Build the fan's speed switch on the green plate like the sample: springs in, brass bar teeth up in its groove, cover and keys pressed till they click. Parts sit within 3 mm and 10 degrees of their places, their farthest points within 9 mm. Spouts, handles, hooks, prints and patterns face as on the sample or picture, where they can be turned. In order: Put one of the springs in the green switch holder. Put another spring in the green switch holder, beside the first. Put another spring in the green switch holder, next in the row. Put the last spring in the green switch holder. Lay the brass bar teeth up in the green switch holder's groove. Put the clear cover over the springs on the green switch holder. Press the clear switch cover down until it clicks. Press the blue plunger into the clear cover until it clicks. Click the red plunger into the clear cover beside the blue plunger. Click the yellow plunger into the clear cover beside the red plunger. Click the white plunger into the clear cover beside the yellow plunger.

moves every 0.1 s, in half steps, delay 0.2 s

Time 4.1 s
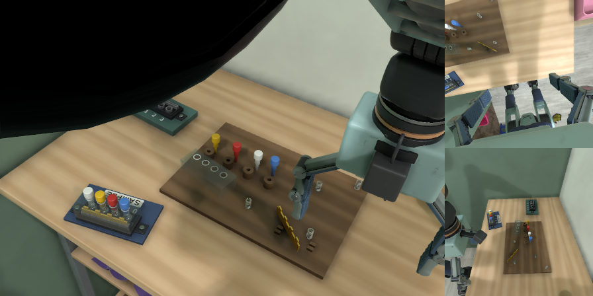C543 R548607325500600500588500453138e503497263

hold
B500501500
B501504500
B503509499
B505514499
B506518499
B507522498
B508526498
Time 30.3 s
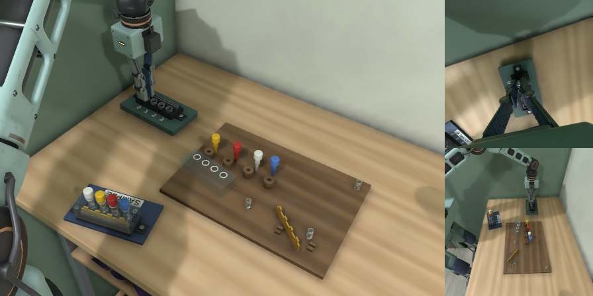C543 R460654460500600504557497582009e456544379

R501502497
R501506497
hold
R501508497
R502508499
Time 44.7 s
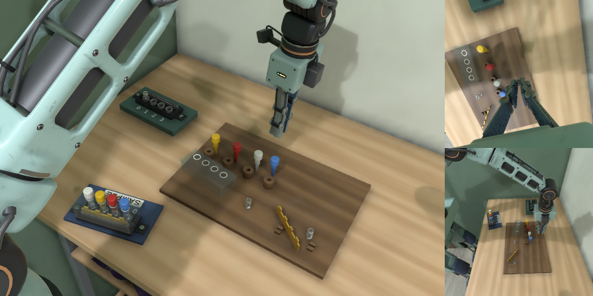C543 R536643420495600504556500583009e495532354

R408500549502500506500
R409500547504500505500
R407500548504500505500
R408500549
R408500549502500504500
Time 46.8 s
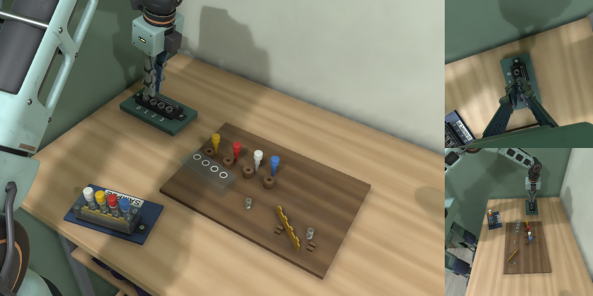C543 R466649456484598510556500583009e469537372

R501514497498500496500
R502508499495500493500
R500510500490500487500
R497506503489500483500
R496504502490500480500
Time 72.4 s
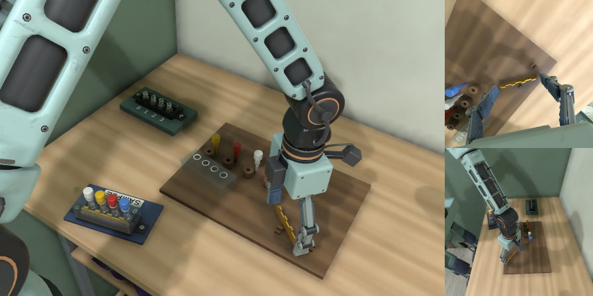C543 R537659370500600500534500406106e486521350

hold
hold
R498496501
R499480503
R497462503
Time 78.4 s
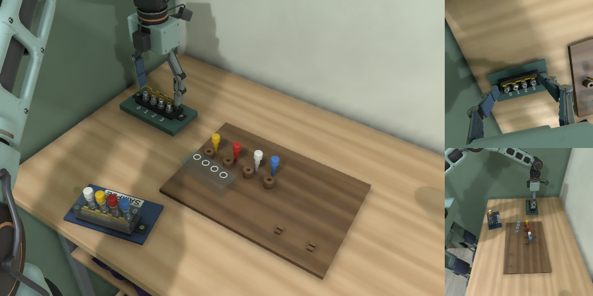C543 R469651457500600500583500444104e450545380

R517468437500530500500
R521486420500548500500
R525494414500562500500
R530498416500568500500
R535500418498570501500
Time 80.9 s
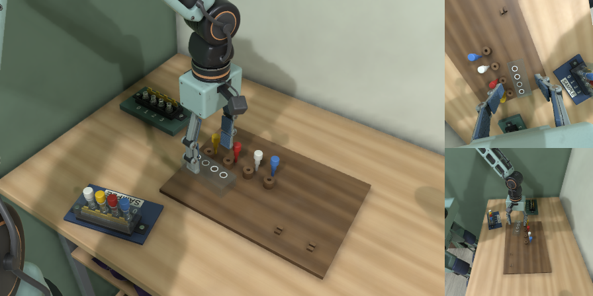C543 R501647401500600500434500425082e450519360

R500502500
R496516500
R493534499
R494540500
R498536501
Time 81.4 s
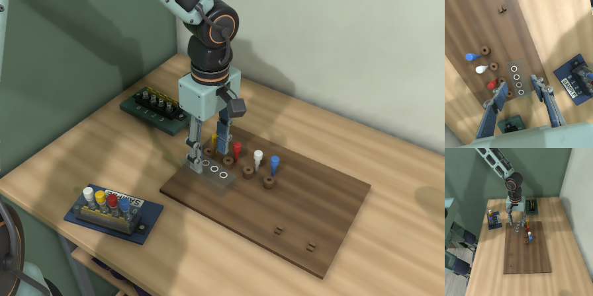C543 R500649401500600500434500425061e450519361

R500522500
hold
hold
hold
R500500500500498500481
hold
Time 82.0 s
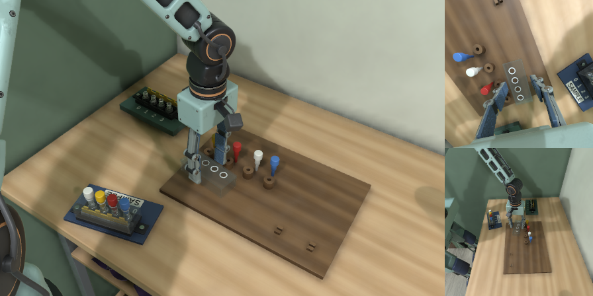C543 R500656401500600500434500425061e452522364

hold
hold
R500498500
R500484500
R501464502
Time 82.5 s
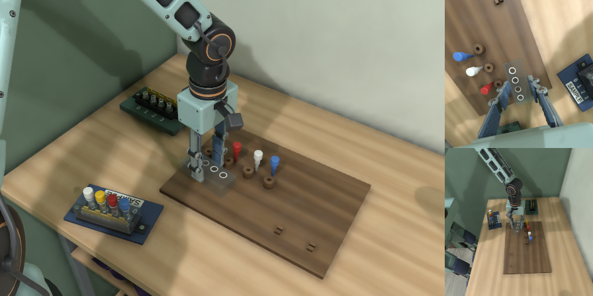C543 R500656401500600500435500424045e452522364

R498452505500496500500
R496450510500488500500
R487458521498468501500
R482468529498446501500
R480478535500432500500
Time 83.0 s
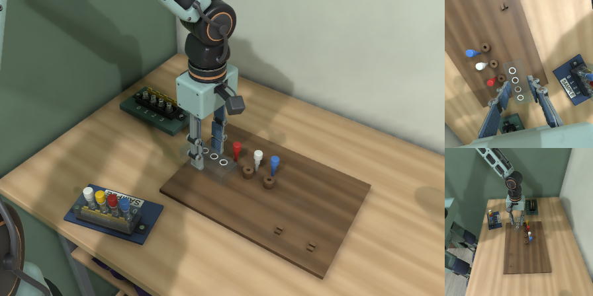C543 R499646402500600501438500421045e450518360

R479482539500426500500
R478488540500428500500
R475492543501428502500
R475496543501428502500
R477498542500428500500
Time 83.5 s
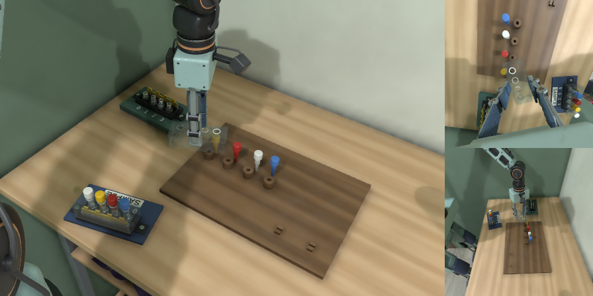C543 R494640412500600500496500400045e451516358

R476500541500426500500
R474500541500426500500
R477500542500428500500
R475500543501426502500e505516517
R475500543501426502500e505516517
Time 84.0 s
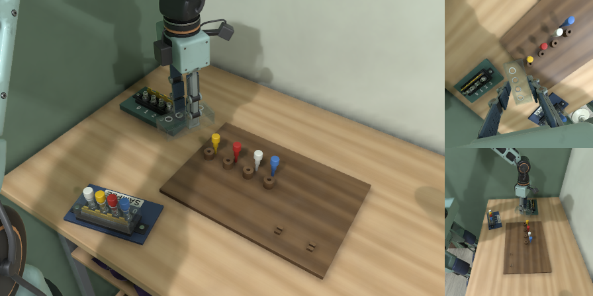C543 R487639423500600500561500421045e454519360

R475500543500426500500e511518515
R477500542502428499500e512518514
R477502542501426502500
R477500542501428502500
R476502541500428500500
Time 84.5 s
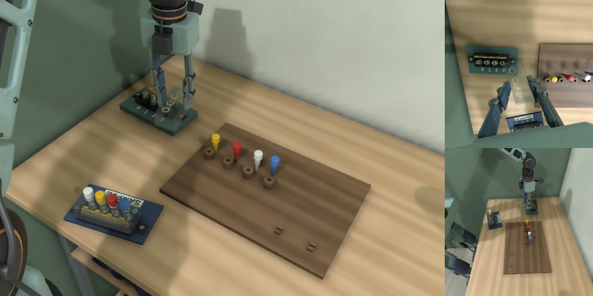C543 R480639435500600500598500480045e456524365

R474502541502426499500
R474502541502426499500
R477504542500426500500
R477506542500428500500
R479512537501442502500
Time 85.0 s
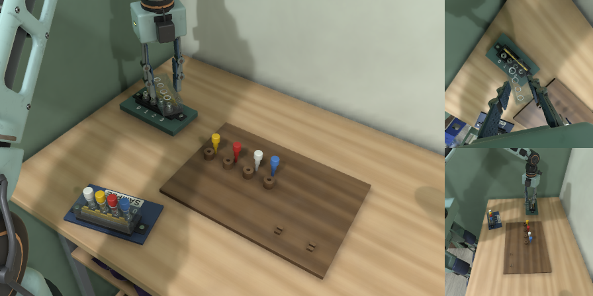C543 R473639447500600500588500548045e459530370

R483514531501460502500
R489510520502478499500
hold
hold
hold
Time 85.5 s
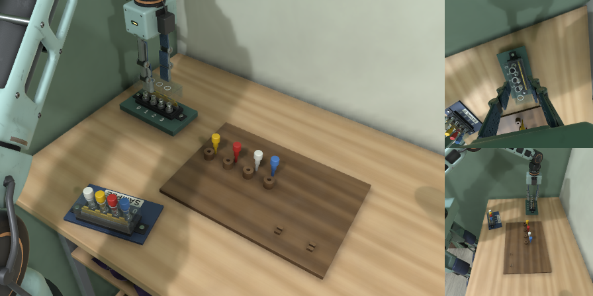C543 R469642456500600500557500582045e461538375

R500518506489500500500
R498534512480498500500
R500538511485498500500
R501528502
R501514493
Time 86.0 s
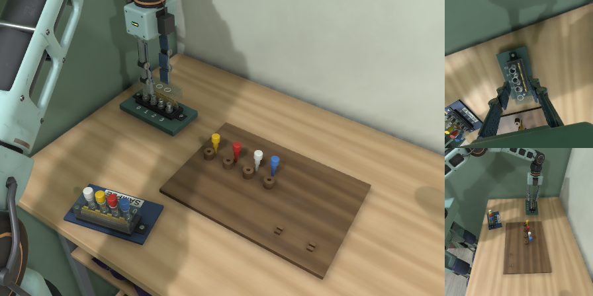C543 R468646457500600493556506583045e460546380

R501508491504500498500
R501510493506500500500
R501512491508500499500
R500508496511500500500
R500508496507500501500
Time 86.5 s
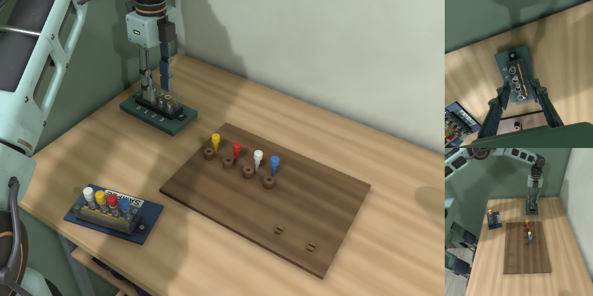C543 R469650457500600494555505583045e461547380

R501508497503500501500
R500508500
hold
hold
R500500500
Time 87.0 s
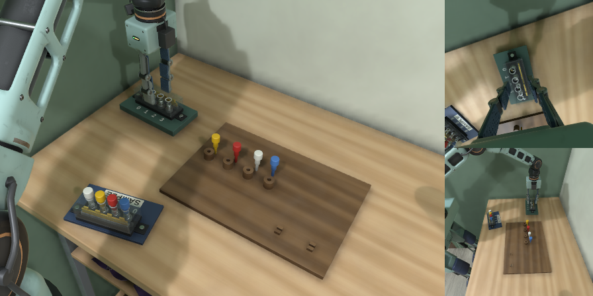C543 R469650456500600500555500583045e461542378

hold
hold
hold
R500500500
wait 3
R500500500500500500510
R500500500500500500508
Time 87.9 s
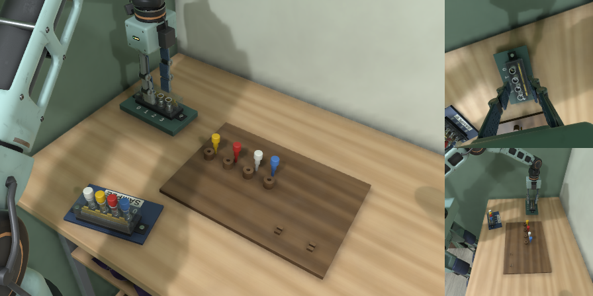C543 R469650456500600500555500583045e461542378

hold
hold
hold
R500494500
R501488502
R500482500
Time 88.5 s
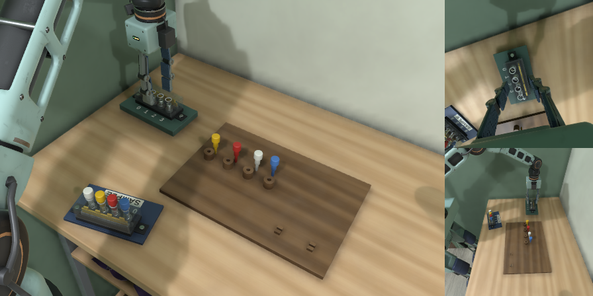C543 R469650456500600500555500583053e461542378

R500484500
R499490498
hold
hold
R500500500500500500473
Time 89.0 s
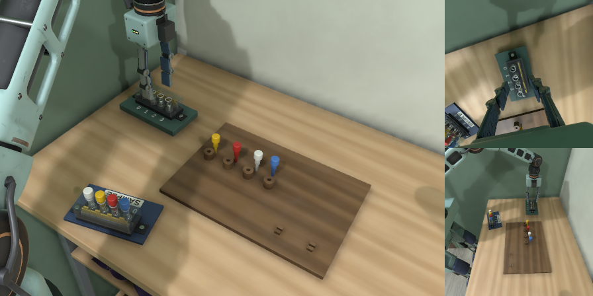C543 R469646456500600500555500583053e461540377

hold
hold
hold
hold
hold
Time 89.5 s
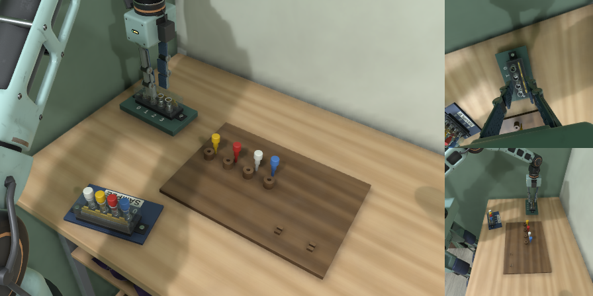C543 R469646456500600500555500583026e461540377

hold
R500504500
R500508500
R500512500
R500518500
R500524500
R500532500
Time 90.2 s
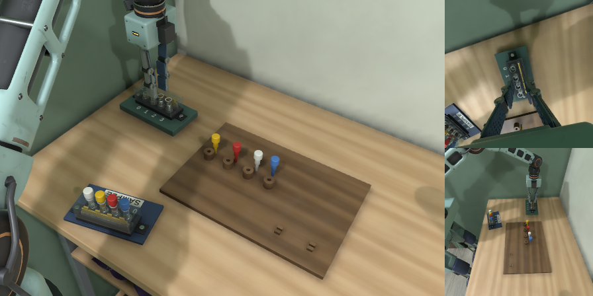C543 R469648456500600500555500583026e461541377

R500538500
R500544500
R500546500
R500548500
R500542500
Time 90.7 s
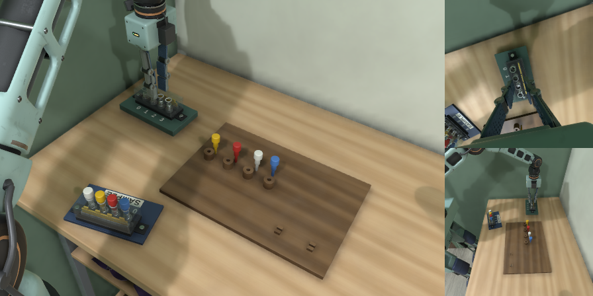C543 R469648456500600501555500583026e462542378

R500530500
R500518500
R499506498
R500500500
hold
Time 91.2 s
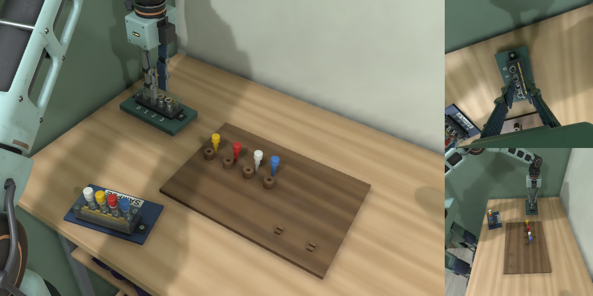C543 R469648456500600500555500583026e462542377

R500500500
hold
R500500500500500500506
R502488499
R503470497
R523464482
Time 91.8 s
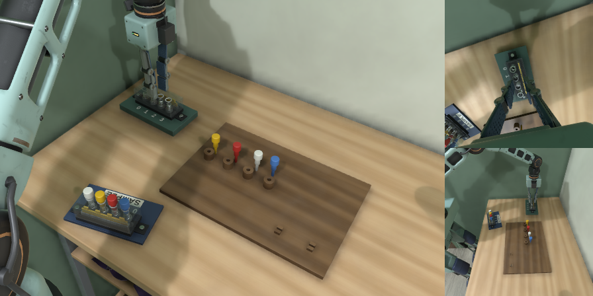C543 R469648456500600500555500583027e461541377

R552472459
R576484442
R581492436
R580498436
R580500436
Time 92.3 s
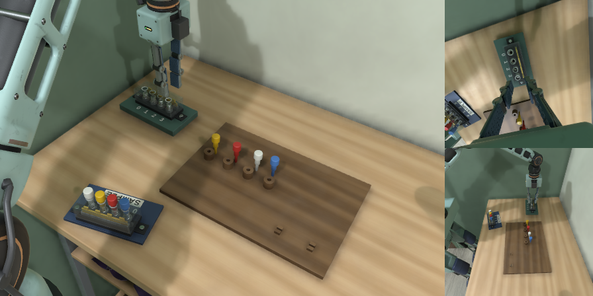C543 R479641448501600500555499583032e466532370

R581500436
R581500436
R581500434
R581500434
R581500436
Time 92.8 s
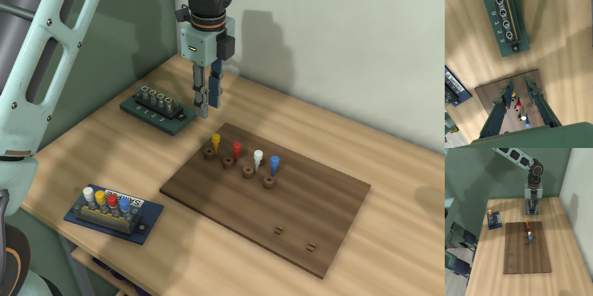C543 R501641430500600500555499583032e477525360

R581500436
R581504436
R574506439e527500478
R563510450
R543514467500502500500
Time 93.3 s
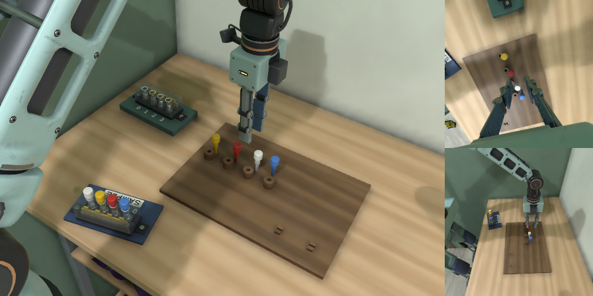C543 R524641412500600500555500583032e487522350

R523514482
R508506494
hold
hold
R500504500
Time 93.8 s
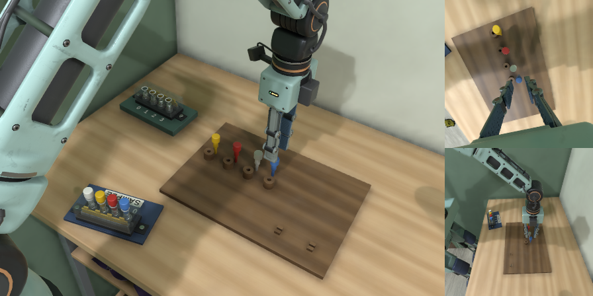C543 R534644404500600500556500583032e491523347

R500516500
R498530501
R500534500
R500530500
R500518500
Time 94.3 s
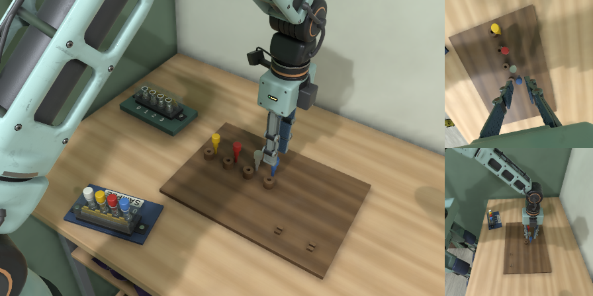C543 R534647404500600500556500583032e492524348

hold
hold
hold
R500500500500500500468
hold
hold
